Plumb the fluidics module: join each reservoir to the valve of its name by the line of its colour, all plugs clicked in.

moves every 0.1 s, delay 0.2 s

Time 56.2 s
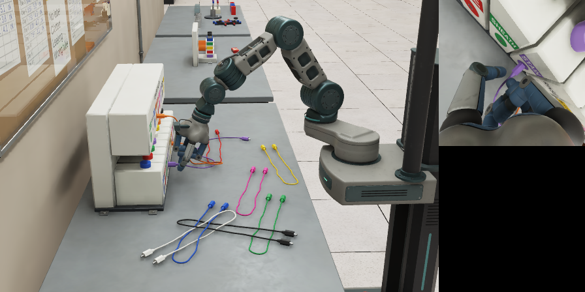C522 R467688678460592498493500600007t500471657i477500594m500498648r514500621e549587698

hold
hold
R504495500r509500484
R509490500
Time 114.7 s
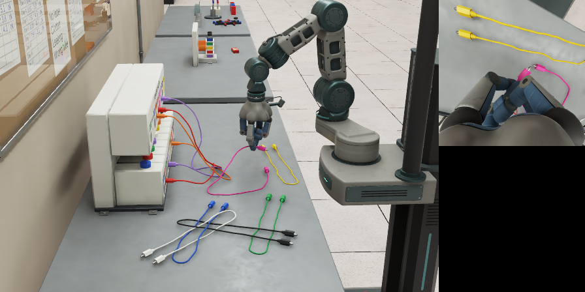C522 R528682707498600501449500414000t500505648i477500594m500520656r516500621e588576716

R500495528498541505500
R500495527497541506500
R500496527496541506500e515501507
R500496527495540506500
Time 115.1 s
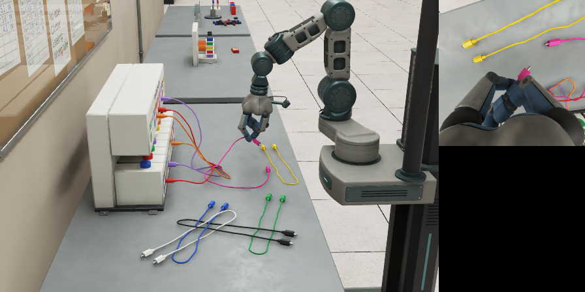C522 R528680719490599502409491459000t500505648i477500594m500520656r516500621e595576717

R499495526494540506500
R494496522494540506500
R492497519493540506500
R489497515492540506500
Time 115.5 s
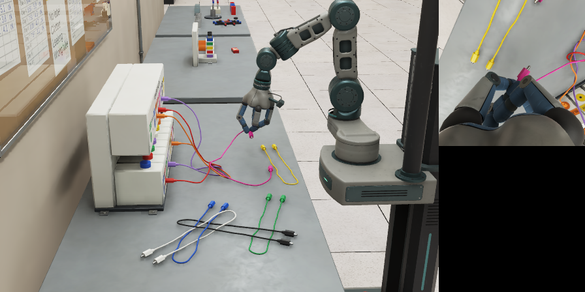C522 R527678730482598502403482519000t500505648i477500594m500520656r516500621e599576720

R484498511491540506500
R479499506490539506500
R477499503489539506500
R475500501489539506500
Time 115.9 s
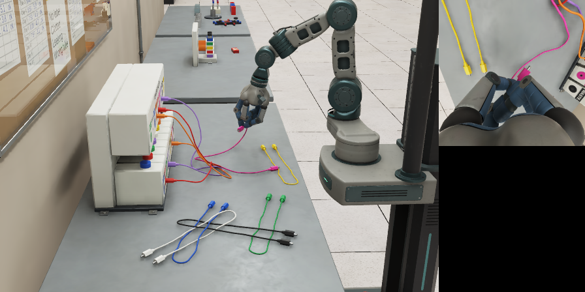C522 R520678735475597502433481572000t500505648i477500594m500520656r516500621e597576720

R473500500488539506500
R466502499488536506500
R459505498489532505500
R452508498493522504500
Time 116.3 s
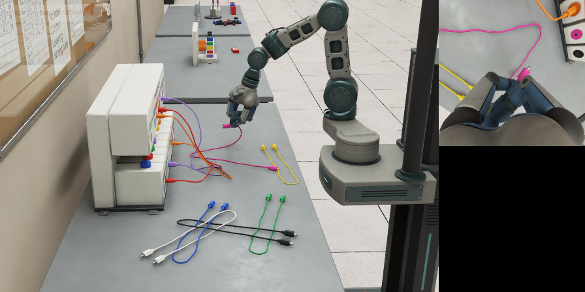C522 R508678735467594501484493599000t500505648i477500594m500520656r516500621e588577721

R449510498497511502500e455512504
R451512499499504501500
R455513499
R461516499500500501500
